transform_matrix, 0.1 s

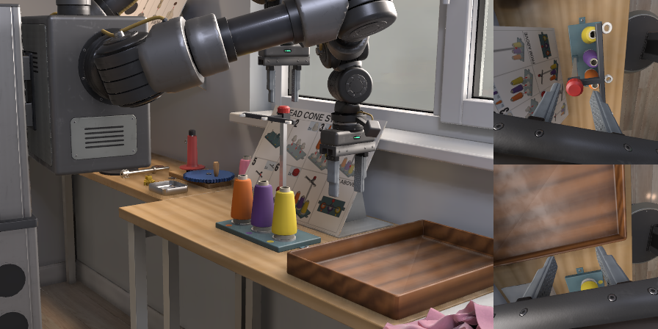R 521 -246 166, 0 0 -100, -99 -14 0, 60. L 540 27 325, 0 0 -100, -98 20 0, 46. Base. Camera -324 -1345 482, 48 86 -19, 87 -49 1
right matrix: 0.135 -0.991 0.003 0.521 -0.991 -0.135 -0.002 -0.246 0.002 -0.003 -1.000 0.166; gripper: 0.060
left matrix: -0.202 -0.979 0.004 0.540 -0.979 0.202 0.001 0.027 -0.002 -0.003 -1.000 0.325; gripper: 0.046
base: 0.000 0.000 0.000

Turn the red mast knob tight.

right matrix: 0.135 -0.991 0.004 0.521 -0.991 -0.135 -0.002 -0.246 0.002 -0.003 -1.000 0.166
left matrix: -0.203 -0.979 0.003 0.521 -0.979 0.203 0.001 0.024 -0.002 -0.003 -1.000 0.360; gripper: 0.070
